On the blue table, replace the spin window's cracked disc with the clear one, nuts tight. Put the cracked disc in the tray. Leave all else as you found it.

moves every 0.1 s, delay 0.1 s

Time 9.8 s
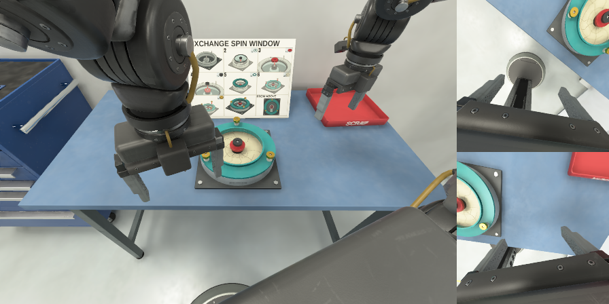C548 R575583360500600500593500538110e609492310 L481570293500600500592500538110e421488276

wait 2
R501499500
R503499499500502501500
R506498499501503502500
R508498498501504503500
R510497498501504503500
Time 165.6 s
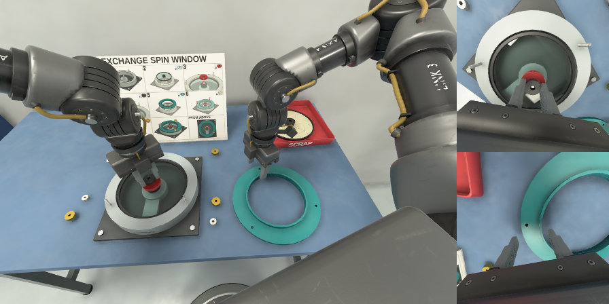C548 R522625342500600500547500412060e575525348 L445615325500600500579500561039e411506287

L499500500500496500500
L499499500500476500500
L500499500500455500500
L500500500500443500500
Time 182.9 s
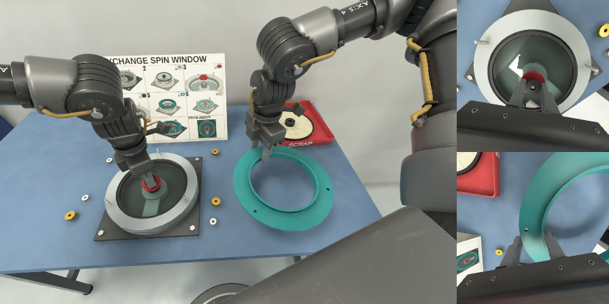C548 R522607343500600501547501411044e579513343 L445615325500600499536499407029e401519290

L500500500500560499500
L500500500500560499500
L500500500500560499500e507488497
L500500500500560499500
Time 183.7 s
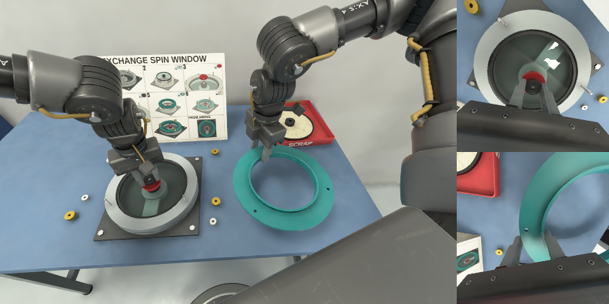C548 R522607343500600501547501411044e579513343 L445615325499600499403499475029e407510289

L500500500500559499500
L500500500500559499500e502496499
L500500500500560499500
L500500500500559499500e496501499
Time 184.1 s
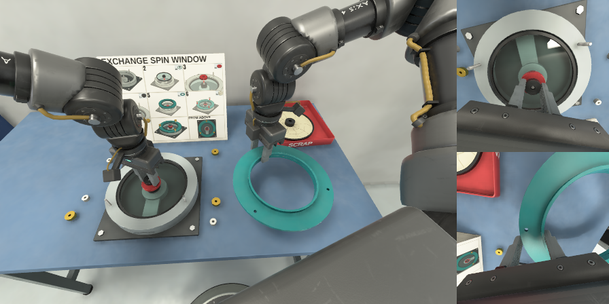C548 R522607343500600501547501411044e579513343 L445615325499600500417499555029e409508288

L500500500500559499500
L500500500500560499500e497502500
L500499500499561499500
L500500500500561499500e498502500
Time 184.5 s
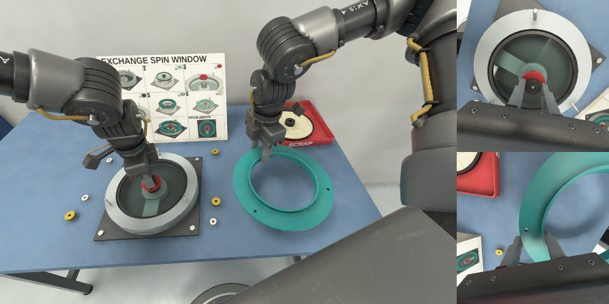C548 R522607343500600501547501411044e578513342 L445615325500600499483501599032e409508288

L500500500501562500500e499501500
L500500500501561500500
L499500500500558500500
L500499500500539500500
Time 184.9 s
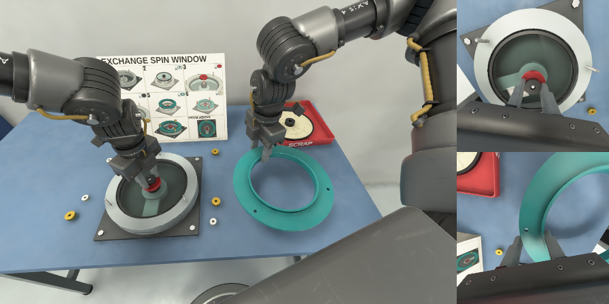C548 R522607343500600501547501411044e579513342 L445615325500600500562500578031e410507288

hold
L500499500
hold
hold
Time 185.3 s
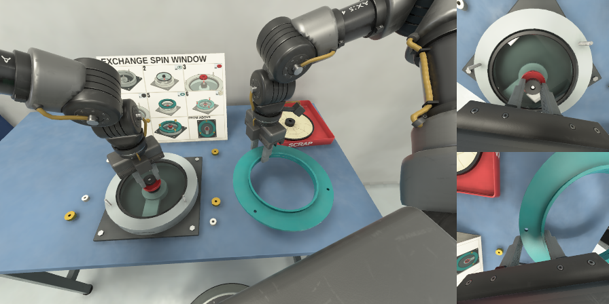C548 R522607343500600501547500411044e579513342 L445615325500600499579501562030e411507288

hold
hold
hold
R500499498
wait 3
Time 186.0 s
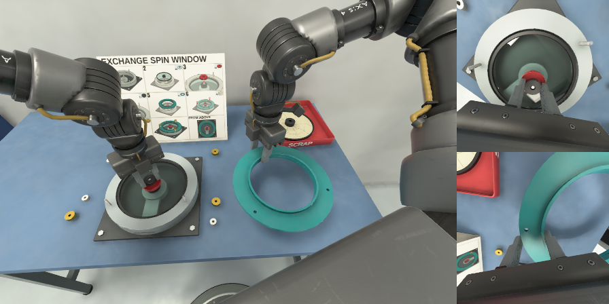C548 R522608342500600500547500411044e579513343 L445615325500600499579501562030e411507288

R497497497497502499500 L500499500501500500512
R493497495497504499500
R487497493498508499500
R483497491498512498500
R481497490498517498500
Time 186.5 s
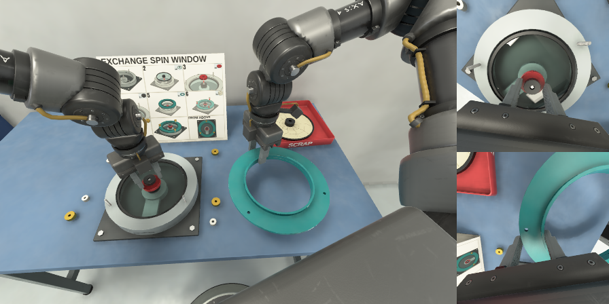C548 R518607341500600500538500408044e574513343 L445615325500600500579500562042e410507287

R481497489498521499500e480496501 L499499499
R481498489498524499500e481496501 L500493499
R482497489498524499500e481497501 L499487500
R482497489498525499500e481498501 L495484503500496500500
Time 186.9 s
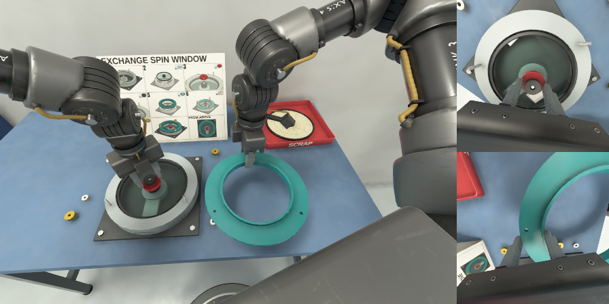C548 R511607337500600500507500400044e565512344 L445613325500600500579500562042e411505286

R481497489498526500500e482497500 L487484508500491500500
R480498490497526500500 L474486516500479500500
R480497490497525500500 L463489523500468500486
R481498489498525500500 L456494528500461500500e477517501
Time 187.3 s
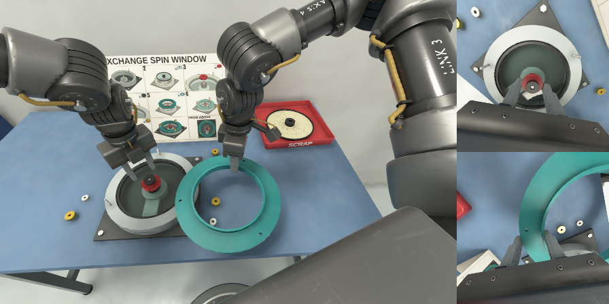C548 R503607333500600500469500405044e556511344 L438607329500600500565500576042e406504284

R480497489498525500500 L452497530500458500500e478522503
R480498489498526501500 L451502531500456500500e479529506
R480498490498526501500 L451506530500456500500e486531509
R481498490498526501500 L453512530500456501500e492534512
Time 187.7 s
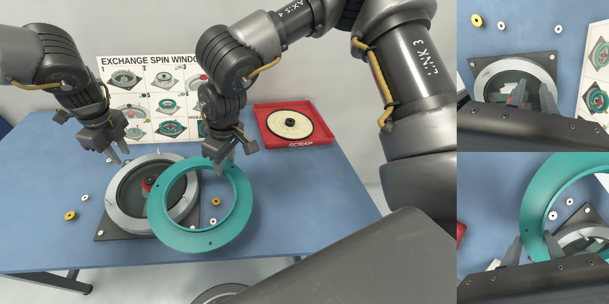C548 R496607329501600500436501423044e548511344 L419607342501600500511500599028e398515287

R481497489497525501500 L455518529500456501500e500533514
R481497489498525502500 L461525525500456501500e503537515
R480498489498526502500 L468529521501457501500
R480498490499526502500 L479531513501458501500
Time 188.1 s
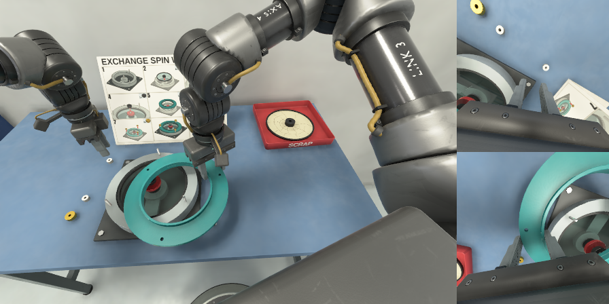C548 R488607325501600500412501453044e539512343 L402615352501600499451501587028e399530292

R481498490499525502500 L487528508500461501500
R481498490499525502500e487501497 L495523504500470501500
R481498490499525502500 L499515502501480501500
R481498490499525502500 L500507500501490501500
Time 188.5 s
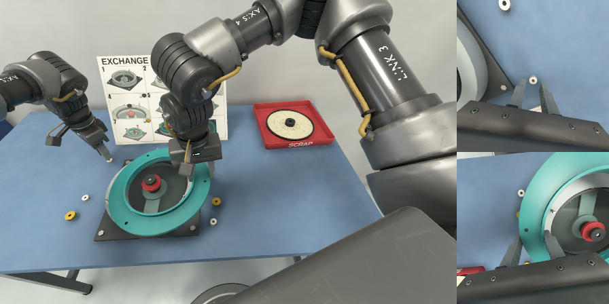C548 R480607322502600499401502489045e531513341 L397625356500600499416501554028e400540295

R481498489499523503500 L500502500
R483499491500519503500
R487500493500514503500 L501500500500500500500
R490500495500510502500
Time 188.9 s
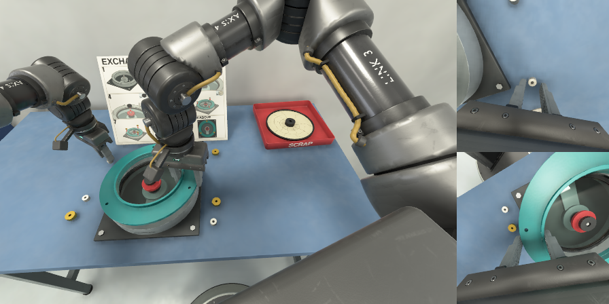C548 R473608318502600498402502520045e525515340 L397627356500600500413500549028e400541295

R493500496501506503500
R496499498502502504500
R499498499502500505500
R500498500
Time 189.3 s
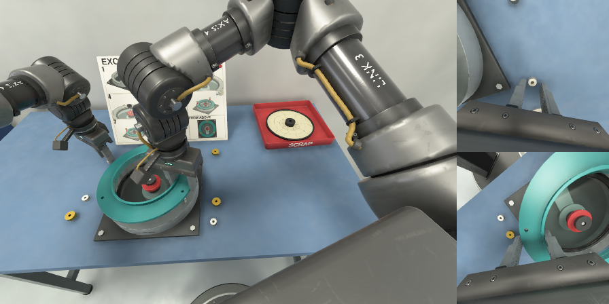C548 R471609317500600499404500528044e524516339 L397627356500600500413500549028e400541295

R500498500501500503500
hold
R499498500502501503500
R499498500 L501500499
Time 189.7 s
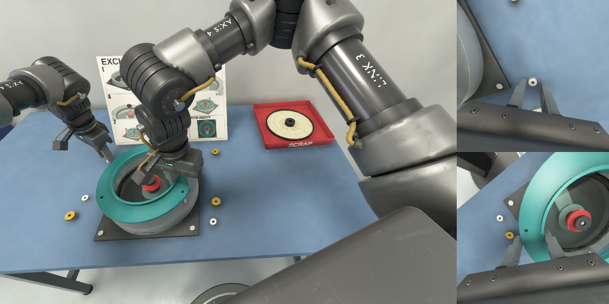C548 R471609317499600499404499528045e524516339 L397627356500600500413500549028e400541295

R499500500 L501503499
R499503501501500503500 L501507499
R499507501 L500511499
R499509500 L500511500
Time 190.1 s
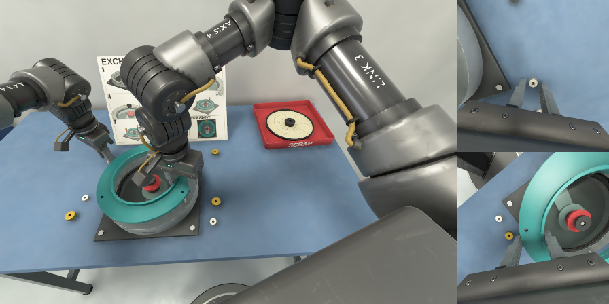C548 R470610317498600501404498529044e523518340 L397629356500600500413500549028e400542295

R500511499 L500508500500500500472
R500511499
R500512499e496508500
R499511500e496508500
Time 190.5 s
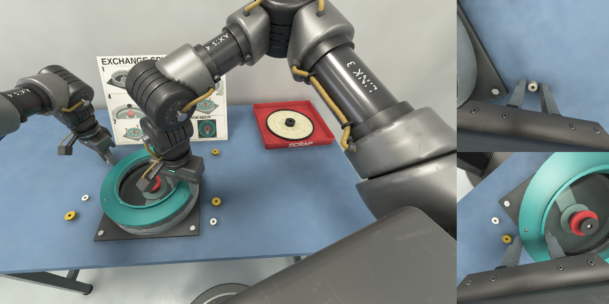C548 R471616317498600501404498529044e522522341 L397632356500600500413500549018e400544296

R499509500e497507500
R500506500
R500503500
hold
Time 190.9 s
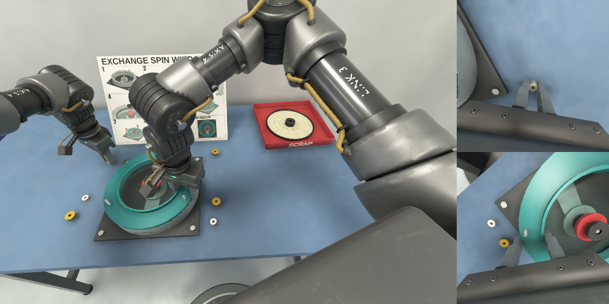C548 R470620317497600501404497529045e522524342 L397632356500600500413500549016e400544296

hold
hold
R500500500500500499512 L501493499
L502484500500498500500
L505473500500495500500
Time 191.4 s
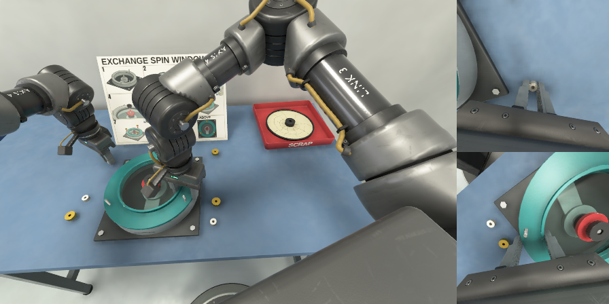C548 R470620317498600500404498529049e521524342 L397630356500600500413500549016e400542295

L512466499500492500500
L523462498500489500500
L534463498500487500500e510471498
R500493499 L543469498500486500500e516472500
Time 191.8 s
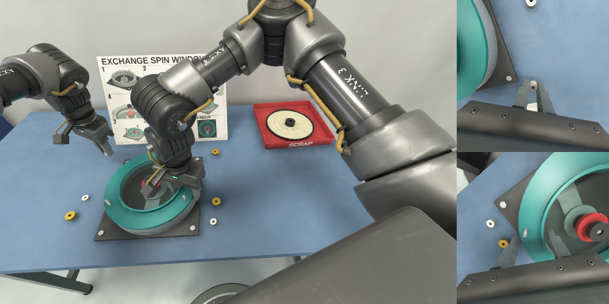C548 R470620317498600500404498529057e521524342 L403617355500600500407500537016e401532294

R500486500 L548477498499486500500e520477501
R500478500 L551485497499486499500e522483503
R502475499 L551490498500486499500e522488504
R506475496500498499500 L549496498500486500500e522495505
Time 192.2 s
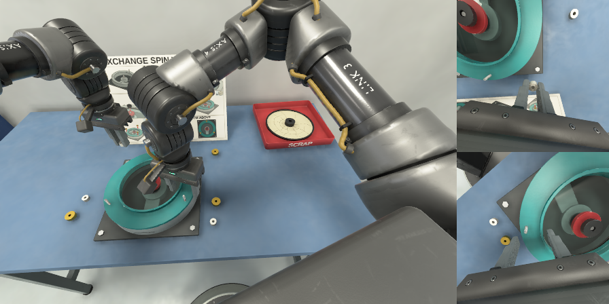C548 R470614317498600501404498529057e523519340 L423608354500600500402500518016e410524295

R512480490500495499500 L544499498500486500500e522498506
R522487482500492499500 L537504498500486500500e519500505
R530494476500489500471 L529506498500487500500e515502504
R532506474500487500500 L519507499500490500500
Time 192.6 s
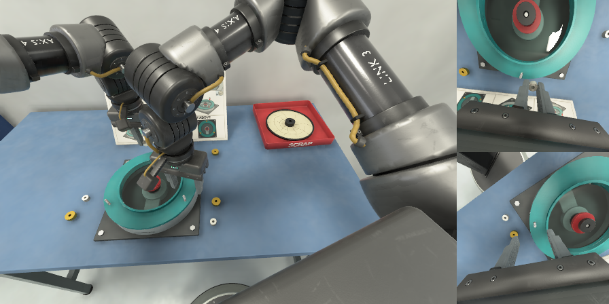C548 R477607312499600501402498521057e528513340 L439608354499600500400499498016e418524297

R529517476500486499500 L510507499500494499500
R522528481500486499500 L504505500500497499500
R515534486499487499500
R509533492499487499500
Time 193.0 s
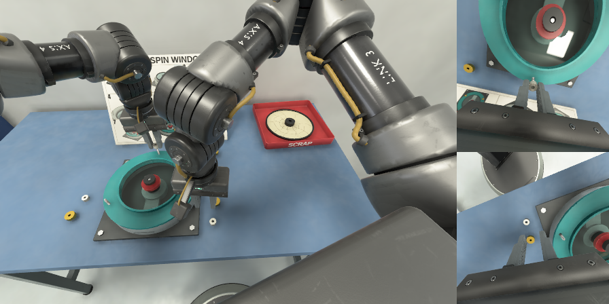C548 R487615303499600501400499502028e526520342 L444610353500600500400500491016e419526298

R506528496500487499500
R503521498500489500500
R501513499500493500500e495510501
R500507500500496500500e497502499
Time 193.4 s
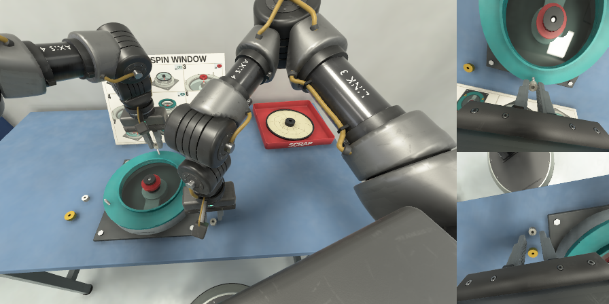C548 R489625302499600500401499486028e523528344 L444610353500600500400500491016e419526298

Re498500499
hold
hold
hold
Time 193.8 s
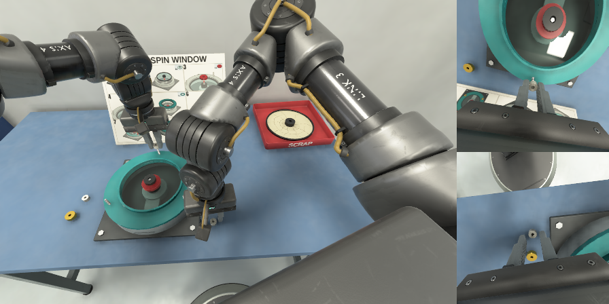C548 R489627302500600500401500483028e522528344 L444611353500600500400500491016e419526298

hold
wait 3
R500505501 L500504500
R500510501 L499509500
R500513500 L499514500
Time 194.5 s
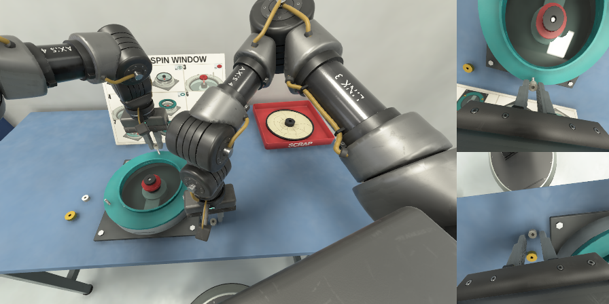C548 R489629302500600500401500483028e522530344 L443612354500600500400500491016e418527299

R500511500500500500472 L500516501
L500514500
R500502500 L500510500
L500505500
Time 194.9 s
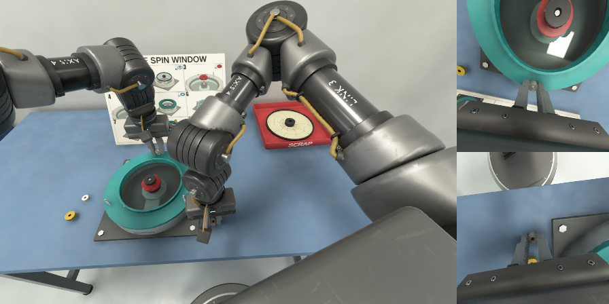C548 R489631302500600500401500484017e522533344 L443618353500600500400500491016e418531299

hold
hold
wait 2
R500493500 L500500500500500500512
R499484500
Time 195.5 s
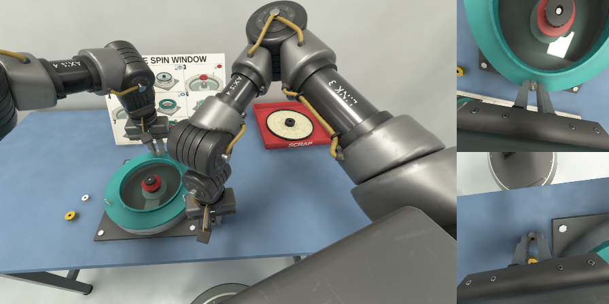C548 R489631302500600500401500484016e522532344 L443618354500600500400500491016e418531299

R498470501500496500500
R495461502500491500500
R487456507500481500500
R478457511500473500500 L500498499
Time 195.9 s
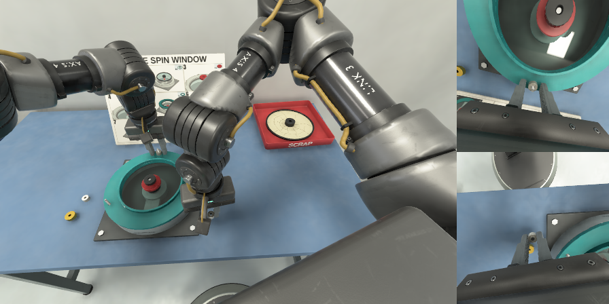C548 R487616303499600500404499471016e525520342 L443618354500600500400500491028e418531299

R470466516500469500500e501473488 L500492500
R466479518500468500500 L499485500
R468493517500467500500 L499480499500499500500
R475504513501469500500 L496478497500498500500
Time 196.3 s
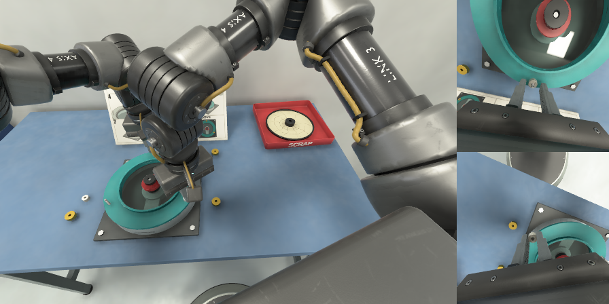C548 R474606310500600499426500432016e524513338 L443613353500600500400500490028e418528299

R485510508501473500500 L487479492500495500500
R493511504500479501500 L477482484500491500500e474478486
R498507501500488501500 L465487476500485500500e461480481
L458491470500481500500
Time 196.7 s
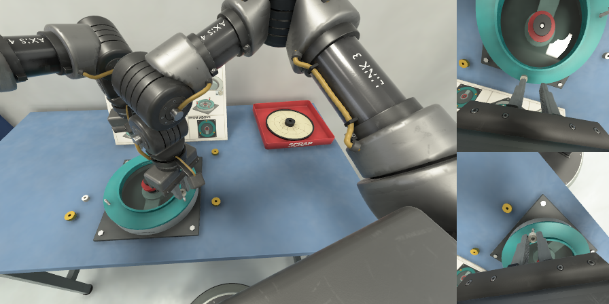C548 R470610312500600500450500413016e520515338 L435606348500600500402500478028e408520293

L454496468499479500500
L453500468499479500500e454492472
L454505469499479500500e458494472
L456509469500479500500e459500472
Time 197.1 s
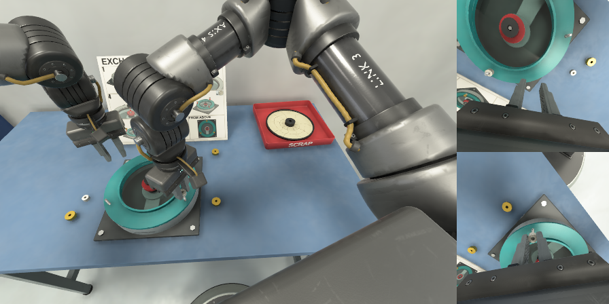C548 R470610312500600500450500413016e521515338 L416606335500600500413500450028e389517282

L457515469500479500500
L458521470499478500500
R499500499 L464526476499479500500
L471530481499479500500
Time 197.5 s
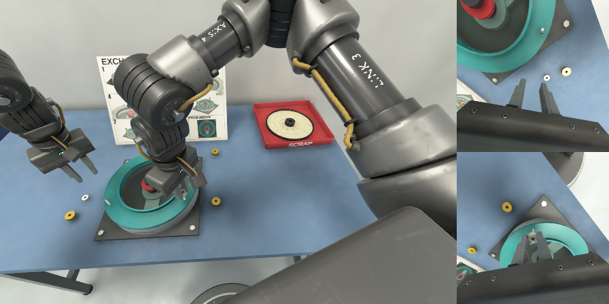C548 R470610312500600500450500413016e521515338 L399614324500600500432500427028e373523272

L482530487500480500500
L490527492500482500500
L495521496500486501500
L498514499500490501500
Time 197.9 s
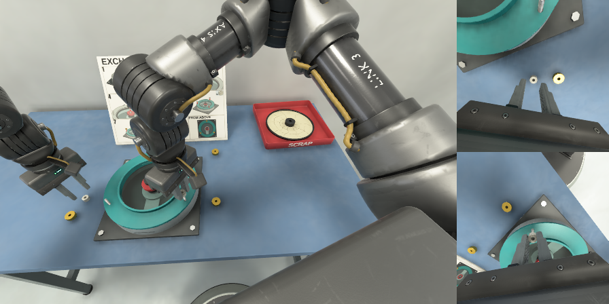C548 R470610312500600500450500413016e520515338 L394625320500600500453500412028e368531270

L500507500
hold
hold
R500504500 L499500500
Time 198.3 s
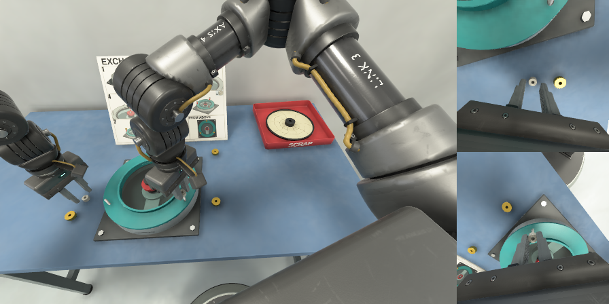C548 R470610312500600500450500413016e520515338 L393626320500600500457500410028e368533270

R500509500 L499502501
R500514500 L499506501
R500516500 L500510500
R500514500 L500511500
